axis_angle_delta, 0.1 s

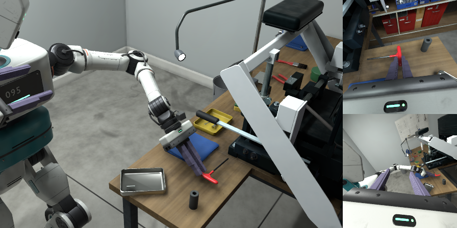R 368 -55 1195, -13 97 -20, 85 1 -52, 71. L 603 348 765, 74 -4 -67, -5 -100 0, 13. Camera 1056 -463 1632, -48 67 -57, 80 60 4

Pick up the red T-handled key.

right position: 2.6 0.3 -2.3; rotation: -0.72 0.47 -0.51 7.8; gripper: 3.5
left position: -1.2 -4.4 2.2; rotation: -0.22 -0.34 -0.91 2.7; gripper: 0.0
